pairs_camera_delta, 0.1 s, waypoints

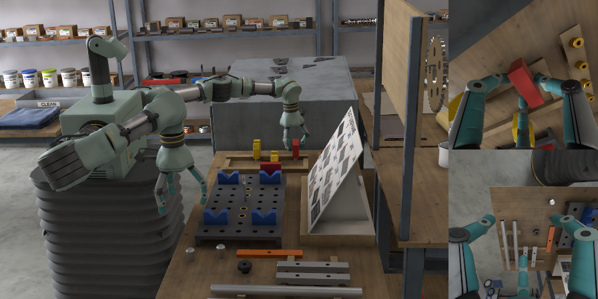R -115 126 1402, 6 93 36, 61 -32 72, 104, tips 0 -60 146, 52 30 147, -52 30 147. L 284 -17 2266, 12 93 35, 98 -6 -17, 43, tips 0 29 147, 26 -15 146, -25 -15 146. Base. Camera 867, -7 -93 -35

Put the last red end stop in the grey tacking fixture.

R: position x=+0 y=+0 z=+0 grip=+1 thumb thumb_x=+0 thumb_y=+0 thumb_z=+0 index index_x=+0 index_y=+0 index_z=+0 middle middle_x=+0 middle_y=+0 middle_z=+0 | L: position x=+0 y=+0 z=+0 grip=-10 thumb thumb_x=+0 thumb_y=-6 thumb_z=+0 index index_x=-4 index_y=+2 index_z=+0 middle middle_x=+5 middle_y=+3 middle_z=+0 | base forward=+0 left=+1 turn_left=+0.0
